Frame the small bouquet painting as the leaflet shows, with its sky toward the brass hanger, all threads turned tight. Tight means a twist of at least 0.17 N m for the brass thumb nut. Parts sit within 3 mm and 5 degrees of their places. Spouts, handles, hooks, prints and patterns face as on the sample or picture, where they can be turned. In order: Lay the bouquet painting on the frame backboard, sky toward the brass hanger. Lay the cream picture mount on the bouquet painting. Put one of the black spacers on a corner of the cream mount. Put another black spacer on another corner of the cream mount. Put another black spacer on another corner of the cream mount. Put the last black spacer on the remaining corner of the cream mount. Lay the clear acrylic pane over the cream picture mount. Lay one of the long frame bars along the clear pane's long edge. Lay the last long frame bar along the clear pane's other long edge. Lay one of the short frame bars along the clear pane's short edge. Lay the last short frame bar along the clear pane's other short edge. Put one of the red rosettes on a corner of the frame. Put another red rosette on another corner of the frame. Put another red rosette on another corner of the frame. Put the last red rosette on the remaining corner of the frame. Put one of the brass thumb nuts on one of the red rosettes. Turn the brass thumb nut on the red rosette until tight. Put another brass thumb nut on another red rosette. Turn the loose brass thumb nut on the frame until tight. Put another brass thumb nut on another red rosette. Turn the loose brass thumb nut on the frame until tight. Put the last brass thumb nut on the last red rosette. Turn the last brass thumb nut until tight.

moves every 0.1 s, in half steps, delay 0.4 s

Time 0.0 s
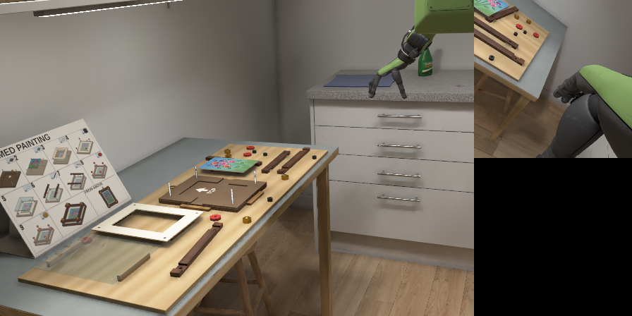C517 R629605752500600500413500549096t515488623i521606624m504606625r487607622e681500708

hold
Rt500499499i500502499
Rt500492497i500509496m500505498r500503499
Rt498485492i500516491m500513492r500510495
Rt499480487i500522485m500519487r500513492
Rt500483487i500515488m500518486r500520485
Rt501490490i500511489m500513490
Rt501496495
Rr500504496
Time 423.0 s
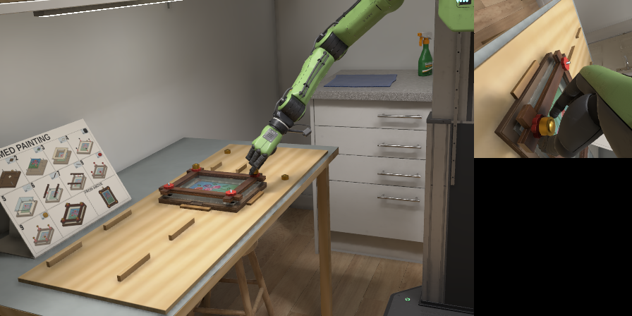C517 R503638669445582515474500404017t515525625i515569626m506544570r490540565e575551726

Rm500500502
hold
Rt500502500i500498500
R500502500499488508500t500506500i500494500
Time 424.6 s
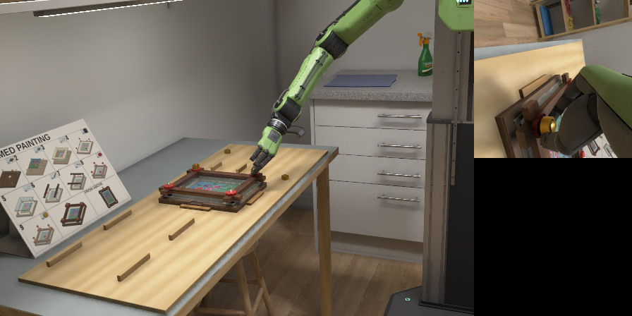C517 R503639669445582515474500404008t515530624i516562625m507544570r490540562e575552725

R493496497483614493500
R494496499482614495500
R493496500484614499500m500500497r500501498
R494494502487614502500
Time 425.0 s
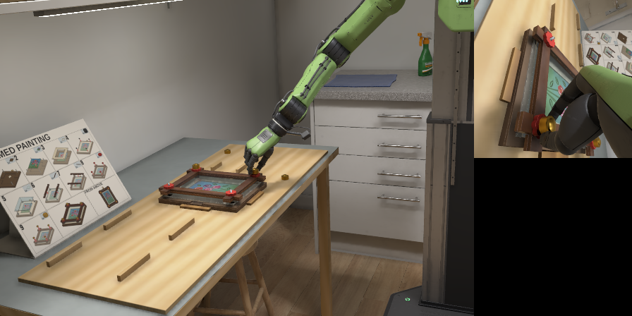C517 R503638669480590538411500454008t515530624i515563626m507544567r490541559e575560714

R497494502489614505500
R497496502491608509500
R497496502492596510500
R498494501492580510500i503483494m500501500r500501500
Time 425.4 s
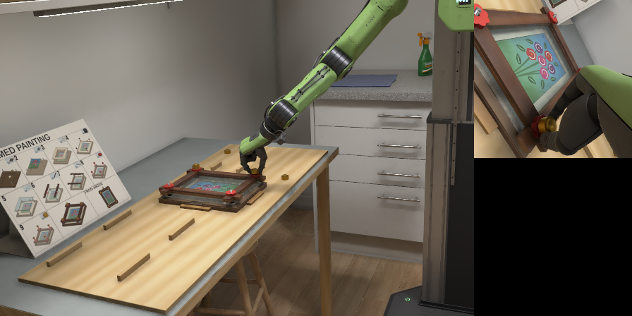C517 R503638670512595530407500537009t514530625i515562625m507544563r490542556e572565693

R500494500496546508500
hold
R499496498500502500500
hold
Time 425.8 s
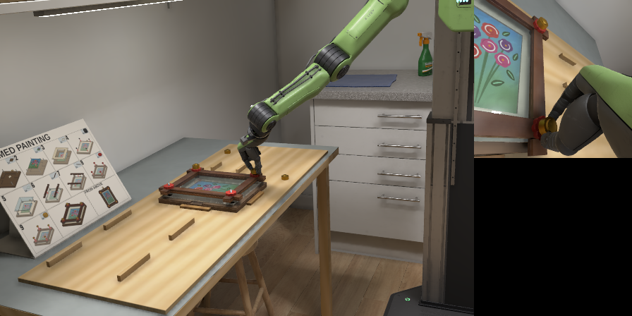C517 R503638670521597511454500589009t514530624i515562625m507544563r490542556e565557671

hold
R497498495502472496500t503514496i502488496
R498498494504442492500t501504499i501496499
R499496496506422491500t500499500i500501500
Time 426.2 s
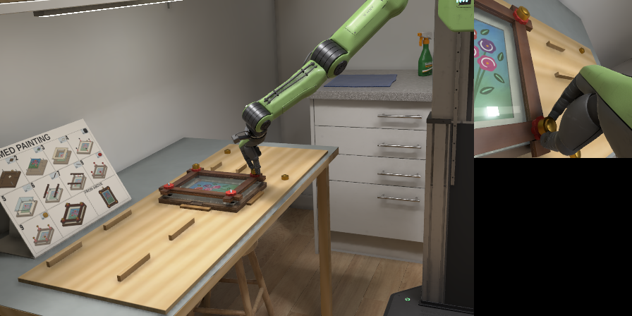C517 R503638670520598509460500592009t514530625i515562625m507545563r490543556e564556669

R501498494507412493500t499497500i500502500
R504500495508402494500t499497500i500503500
R505504494511394495500t499496500i500504500
R507504495514390495500m500499505r500498505
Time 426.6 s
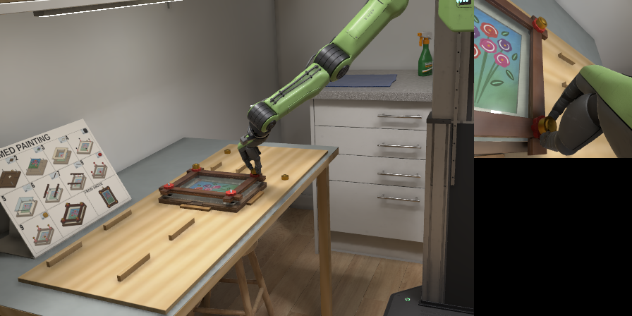C517 R503638669520596519431500572011t516529625i516564626m507545563r490543556e568562680

R508504497514388500500t500499500m500499506r500499505
R510504498515388504500m499500507r500499505
R510504498515390507500m499500506r500499505
R508504501514390510500m500500505r500499505
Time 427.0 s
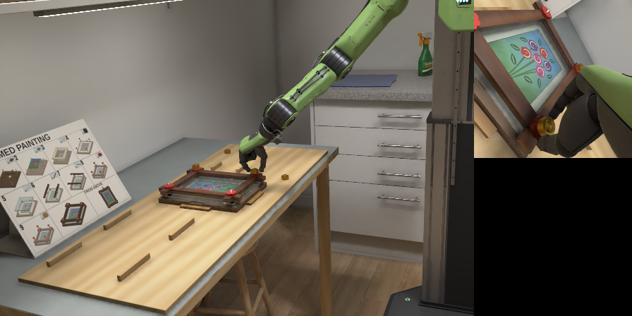C517 R503637669501593537400500504017t514524625i515568626m507544564r490543557e574564702

R509506506512390514500r500499504
R507506507511392519500m500500502
R507506510508396526500
R505506511504408534500
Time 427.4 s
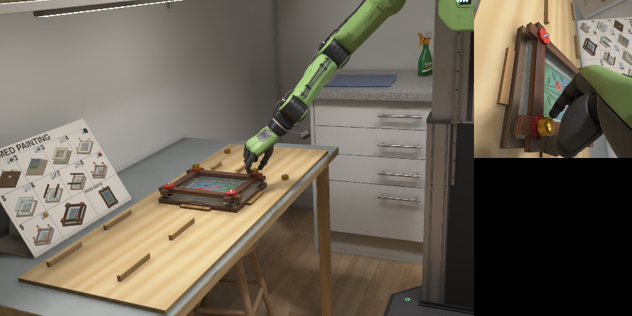C517 R503638669465588534430500428017t514525625i515569626m506544572r490541564e575556720

R503504508500444524500
R501502502500480510500
hold
hold
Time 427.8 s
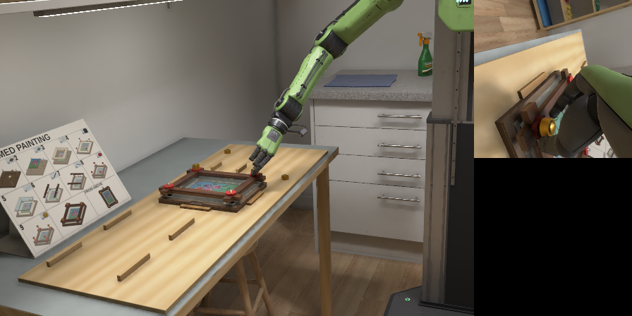C517 R504639669435576500499500400017t514525625i515569626m506543574r490540566e575551726

R500500500500498503500t501502500i500498500
R500504503498480514500t501506500i500494500
R502504506495464528500
R503502505496474522500t500506500i500494500
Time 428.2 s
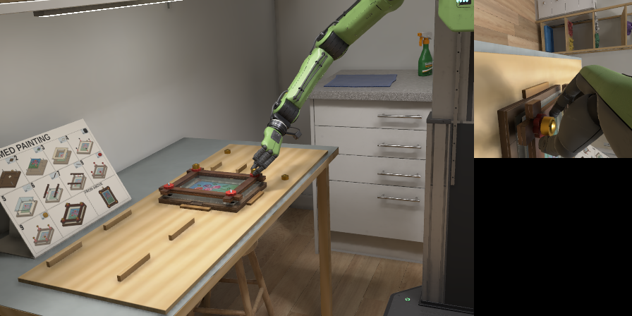C517 R504639669432573494508500400017t514525625i515569626m506543574r490540566e575552726

R502500499499494506500t500502499i500497499
R499498496504514488500t500507498i501490497m500500499r500500499
R498496494504532475500t501514495i502485495m500500497r500500497
R496496491502558464500t502519494i503483494
